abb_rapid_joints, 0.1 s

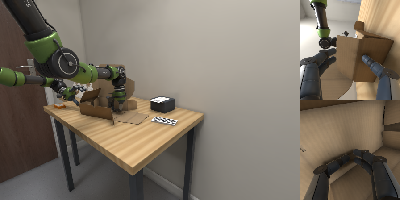R joints -2 19 67 -9 -87 -76, 587 -152 18, 12 50 -86, 17 84 51, 8, tips 0 -9 141, 12 16 147, -12 16 147. L joints 3 12 66 48 -81 -99, 529 27 100, 6 -100 -4, 0 4 -100, 62, tips 0 38 144, 12 -41 146, -12 -42 146. Torso joints 669. Base. Camera -103 -700 325, 88 39 -28, 40 -92 0
T_ROB_R: MoveAbsJ [-1.8,18.9,66.7,-8.9,-87.3,-75.6], vmax, fine, tool0;
T_ROB_R: g_MoveTo 7.8;
T_ROB_R: Set_thumb [0.0,-9.2,141.2];
T_ROB_R: Set_index [11.5,16.0,146.6];
T_ROB_R: Set_middle [-11.5,15.5,146.7];
T_ROB_L: MoveAbsJ [3.2,11.7,65.5,48.4,-81.1,-99.5], vmax, fine, tool0;
T_ROB_L: g_MoveTo 62.4;
T_ROB_L: Set_thumb [0.0,38.1,144.2];
T_ROB_L: Set_index [11.5,-41.2,146.4];
T_ROB_L: Set_middle [-11.5,-41.6,146.4];
Set_torso [668.5];
Set_base [0.0,0.0,0.0];

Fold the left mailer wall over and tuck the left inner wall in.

T_ROB_R: MoveAbsJ [-1.8,19.3,63.6,-8.8,-85.0,-75.2], vmax, fine, tool0;
T_ROB_R: g_MoveTo 49.0;
T_ROB_R: Set_thumb [0.0,-49.6,149.0];
T_ROB_R: Set_index [11.5,15.4,146.6];
T_ROB_R: Set_middle [-11.5,15.3,146.8];
T_ROB_L: MoveAbsJ [0.4,10.9,69.9,41.3,-81.1,-93.8], vmax, fine, tool0;
T_ROB_L: g_MoveTo 58.2;
T_ROB_L: Set_thumb [0.0,43.1,145.2];
T_ROB_L: Set_index [11.5,-42.1,146.4];
T_ROB_L: Set_middle [-11.5,-42.6,146.4];
Set_torso [667.3];
Set_base [0.0,-0.1,0.0];
